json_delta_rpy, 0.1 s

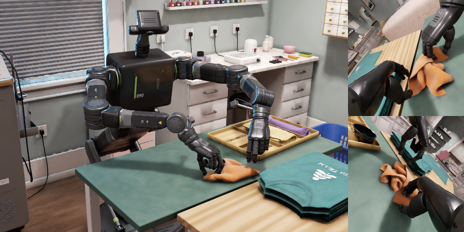R 664 -49 18, 10 8 -99, 79 61 13, 27, tips 15 24 125, 24 66 126, 6 66 125, -10 40 66, -22 39 60. L 727 91 70, 3 -3 -100, -69 72 -4, 35, tips 13 -22 123, 26 -71 127, 4 -73 127, -10 -41 64, -22 -40 58. Base. Camera 1765 -915 738, -79 51 -34, 54 84 1

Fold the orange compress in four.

{"right": {"position": {"x": 1.1, "y": 0.9, "z": 0.3}, "grip": 0.18, "thumb": {"thumb_x": -0.1, "thumb_y": 1.9, "thumb_z": 0.1}, "index": {"index_x": 0.0, "index_y": -1.4, "index_z": 0.0}, "middle": {"middle_x": 0.0, "middle_y": -1.7, "middle_z": 0.1}}, "left": {"position": {"x": -0.4, "y": 2.1, "z": 1.7}, "rotation": {"roll": 0.0, "pitch": 0.0, "yaw": 0.3}, "grip": 0.40, "index": {"index_x": -1.4, "index_y": 1.4, "index_z": -1.2}}}
